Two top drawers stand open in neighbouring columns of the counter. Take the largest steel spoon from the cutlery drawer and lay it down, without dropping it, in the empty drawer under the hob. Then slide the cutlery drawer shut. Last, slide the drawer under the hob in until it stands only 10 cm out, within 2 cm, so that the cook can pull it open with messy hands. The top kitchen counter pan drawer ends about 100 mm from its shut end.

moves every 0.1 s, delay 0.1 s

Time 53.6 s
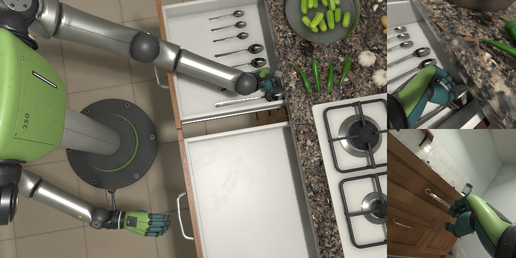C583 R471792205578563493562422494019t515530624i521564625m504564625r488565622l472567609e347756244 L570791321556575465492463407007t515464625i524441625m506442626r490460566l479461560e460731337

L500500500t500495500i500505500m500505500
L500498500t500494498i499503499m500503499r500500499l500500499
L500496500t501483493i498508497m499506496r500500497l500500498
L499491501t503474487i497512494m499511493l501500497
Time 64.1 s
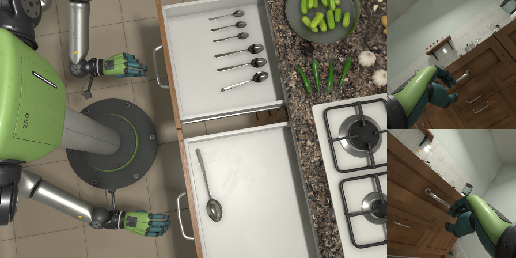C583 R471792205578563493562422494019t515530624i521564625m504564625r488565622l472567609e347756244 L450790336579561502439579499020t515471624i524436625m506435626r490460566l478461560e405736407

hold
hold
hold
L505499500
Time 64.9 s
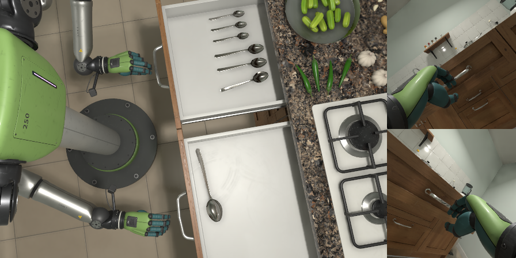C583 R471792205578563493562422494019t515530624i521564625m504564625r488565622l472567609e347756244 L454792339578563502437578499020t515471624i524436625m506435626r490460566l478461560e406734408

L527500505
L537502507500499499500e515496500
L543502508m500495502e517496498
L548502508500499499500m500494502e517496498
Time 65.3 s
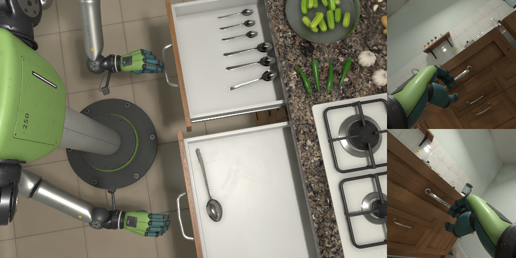C583 R471792205578563493562422494019t515530624i521564625m504564625r488565622l472567609e347756244 L467791341579562503438579498018t515471624i524436625m506439624r490460566l478461560e410733408

L552501509501499499500e518496497
L554501509500499499500m501494502e519497495
L555501509500499499500m501494502e519498494
L555501509500499499500m501494502e519499492
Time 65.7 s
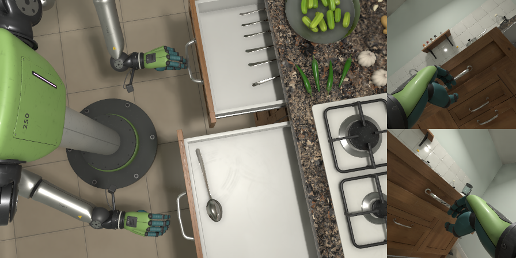C583 R471792205578563493562422494019t515530624i521564625m504564625r488565622l472567609e347756244 L489792344580560504440580497019t515471624i524436625m506438624r490460566l478461560e417731407

L555501509500499499500m501494502e520500490
L554501508500499499500e520501488
L555501508500499499500m500494502e521502487
L555501508500499499500m500494503e522502485
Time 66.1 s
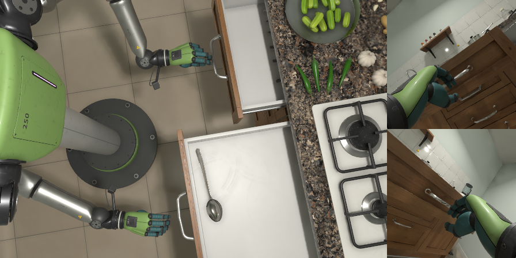C583 R471792205578563493562422494019t515530624i521564625m504564625r488565622l472567609e347756244 L512792348581558506442581496020t515471624i524436625m507436625r490460566l478461560e425731403

L554501508501499499500e522502483
L553501508501499499500e522503481
L551501508500499499500e523503479
L547501508500499499500e522502478
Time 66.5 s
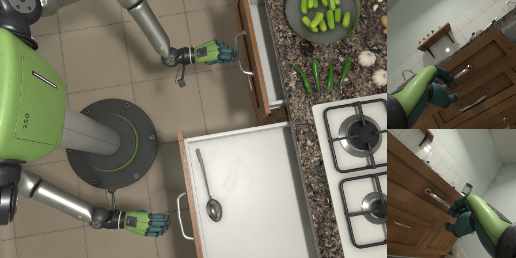C583 R471792205578563493562422494019t515530624i521564625m504564625r488565622l472567609e347756244 L535792351582556507444583495020t515471624i524436625m506435626r490460566l478461560e434732395

L541501506500499499500e519502479
L531500505m500497500e515502481
L523500504e512501485
L518500503m500498500
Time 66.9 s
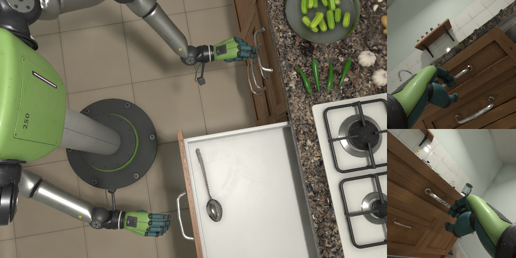C583 R471792205578563493563422494019t515530624i521564625m504564625r488565622l472567609e347756244 L551792354583555508445583494021t515471624i524436625m506434626r490460566l478461560e442733386

L515501502500499500500m500498501
L509501502
hold
Lm500501500
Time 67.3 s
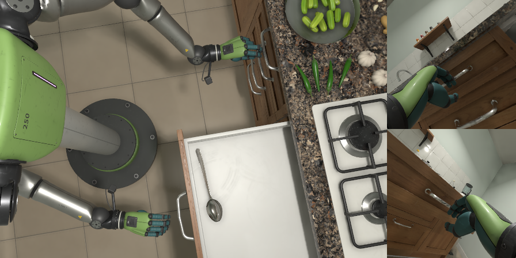C583 R471792205578563493563422494019t515530624i521564625m504564625r488565622l472567609e347756244 L556792355583555509446584494021t515471624i524436625m506433626r490460566l478461560e445734382

Lm500502499
Lm500503499
L500500500
L502500500
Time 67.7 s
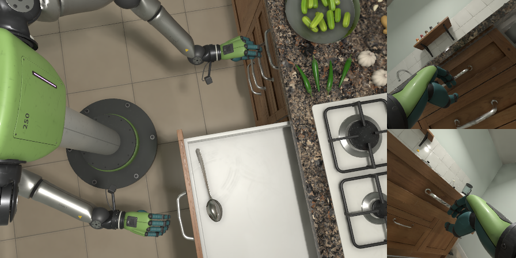C583 R471792205578563493562422494019t515530624i521564625m504564625r488565622l472567609e347756244 L556792355583555509445584494020t515471624i524436625m506435626r490460566l478461560e445733382

L505500500
L506500501
L506500501
L505500501
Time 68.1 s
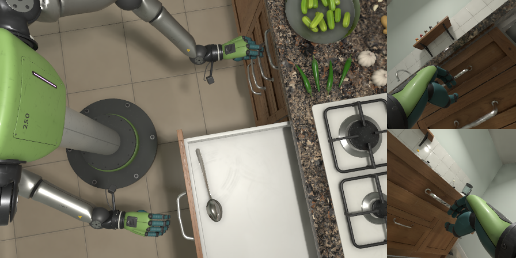C583 R471792205578563493562422494019t515530624i521564625m504564625r488565622l472567609e347756244 L558792355583555509445583494020t515471624i524436625m506436626r490460566l478461560e446734381

L505500500
L506501501
L506501501
L500500500
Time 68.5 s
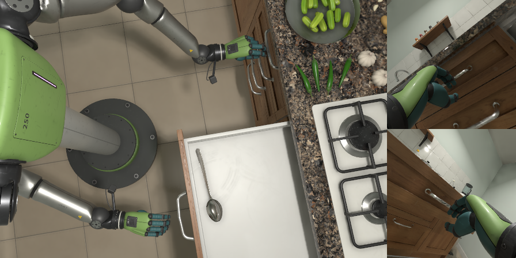C583 R471792205578563493562422494019t515530624i521564625m504564625r488565622l472567609e347756244 L560792355583555509446584494019t515471624i524436625m506437625r490460566l478461560e447734379

hold
Lm500498500
Lm500499500
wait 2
R501500500 L499500500
R505500501 L494500499m500499501
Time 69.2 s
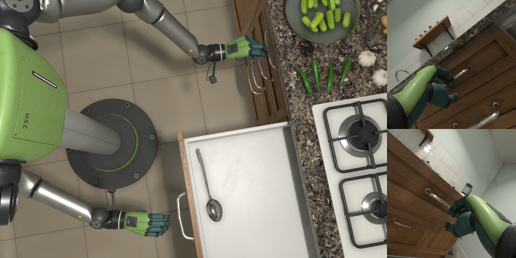C583 R471792205578563493562422494019t515530624i521564625m504564625r488565622l472567609e347756244 L560792355583555509445584494020t515471624i524436625m506436625r490460566l478461560e447734379

R510500502e504503492 L486499498t500503500i500497500m500496500
R515500503e506505486 L475496496t500509500i500491500m500491500
R519500503e508506483 L465493494t500514500i500486500m500487500
R524500504e513507481 L458489493t500512500m500489500
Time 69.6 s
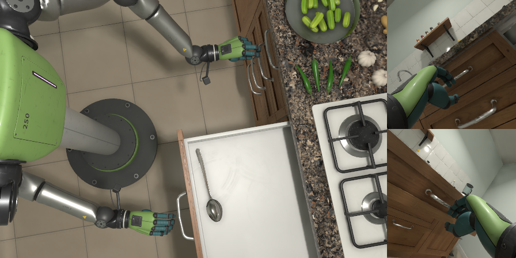C583 R476792206578563493562422494019t515530624i521564625m504564625r488565622l472567609e348757241 L552791354583555509445583494032t515476624i524430625m506429625r490460566l478461560e444733384

R528500504500499499500e517509480 L456484493
R536502506m500502501e526511482 L459483493i500498500
R543502507500498499500i500504501e535512487 L467485494
R549503508500498498500m500503502e542512491 L476489496
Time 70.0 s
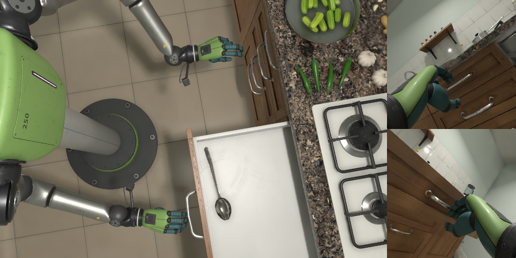C583 R489792208579562494561421495018t515530624i521562625m504563624r488565622l472567609e356761233 L534785351583555509445583494050t515486624i524421625m506421625r490460566l478461560e435731396

R553502509500498498500i500504501e548511495 L485494497
R556502509500498499500m500503501 L493498498
R556502509500498499500i500503501m500502501
R555503509500498499500m500502501
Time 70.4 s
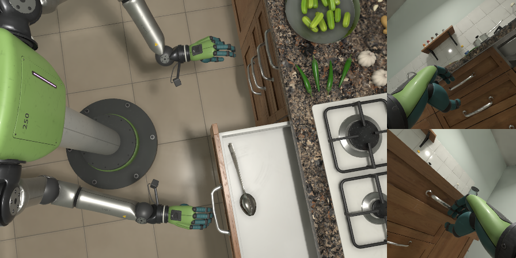C583 R512792211581559496559419497020t515529624i521564625m504564625r488565622l472567609e375766231 L528782350583555509445583494050t515486624i524421625m506421625r490460566l478461560e431729401

R554502510500498499500e554498499
R554502510500498499500e554495497 L500500500
R553503509500498499500e555491497
R548503509500498499500i500500499e552488499
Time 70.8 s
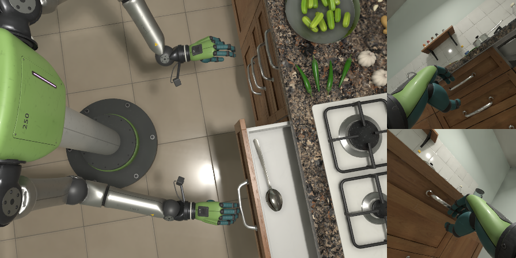C583 R535792215583556498556417499021t515529624i521566626m504565626r488565622l472567609e398765230 L528782350583555509445583494050t515486624i524421625m506421625r490460566l478461560e431729401

R542503508500499499500i500499499m500499500e546486497
R533502506500499499500e538487497
R526502505i500499500
R519500504500499500500
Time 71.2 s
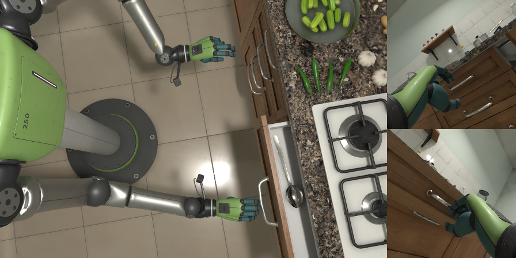C583 R551792217584554500554416500020t515529624i521565625m504564626r488565622l472567609e418760229 L528782350583555509445583494050t515486624i524421625m506421625r490460566l478461560e431729401

R515501503
R509501502m500501500
hold
hold
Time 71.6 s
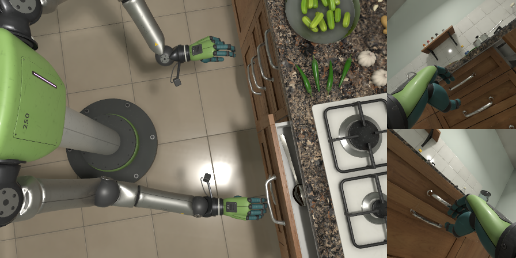C583 R556792218584554500554416500020t515529624i521564625m504564625r488565622l472567609e426756229 L528782350583555509445583494050t515486624i524421625m506421625r490460566l478461560e431729401

Rm501501500
R499500500
R494499499m501502500
R486498497t500497500i500503500m500505500r500503500l500503500
R474497494t500491500i500509500m500509500r500508500l500509500
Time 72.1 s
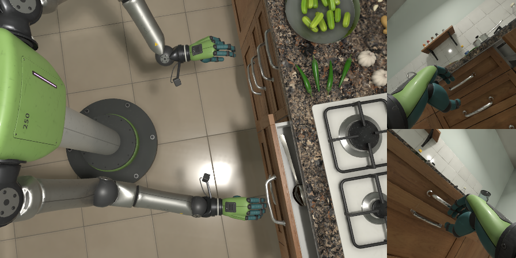C583 R555792218584554500554416500020t515529624i521564625m505565625r488565622l472567609e424757229 L528782350583555509445583494050t515486624i524421625m506421625r490460566l478461560e431729401

R465494493t500486500i500514500m499513500r500511500l500513500
R459488492t500488500r500511500l500511500
R457484492m500506500
R459483493i500502500m500502500
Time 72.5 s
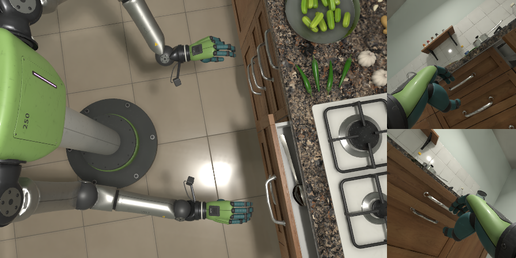C583 R539788215584555500555416500047t515516624i521578625m504578625r487578622l472580610e407763226 L528782350583555509445583494050t515486624i524421625m506421625r490460566l478461560e431729401

R466484495
R476489496r500501500
R484493497
R493497498
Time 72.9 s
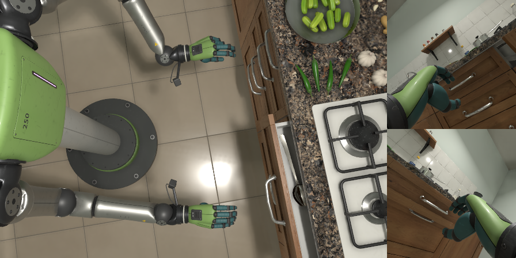C583 R525783213584555500555416500050t515514624i521579625m504579625r487580622l472581610e389766221 L528782350583555509445583494050t515486624i524421625m506421625r490460566l478461560e431729401

R498499499
hold
hold
hold
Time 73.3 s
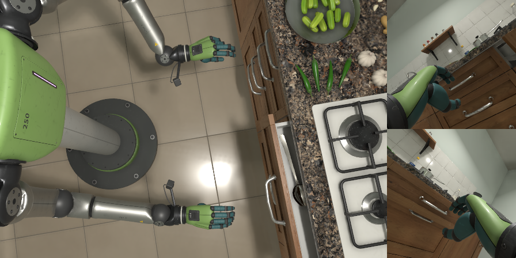C583 R524782213584555500555416500050t515514624i521579625m504579625r487580622l472581610e387766220 L528782350583555509445583494050t515486624i524421625m506421625r490460566l478461560e431729401

hold
hold
hold
hold
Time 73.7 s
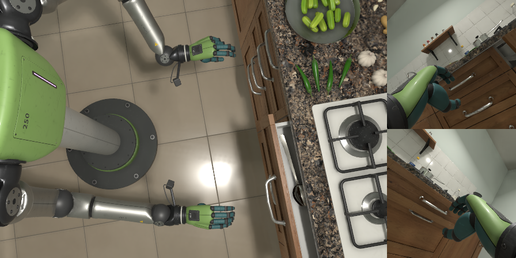C583 R524782213584555500555416500050t515514624i521579625m504579625r487580622l472581610e387766220 L528782350583555509445583494050t515486624i524421625m506421625r490460566l478461560e431729401

done
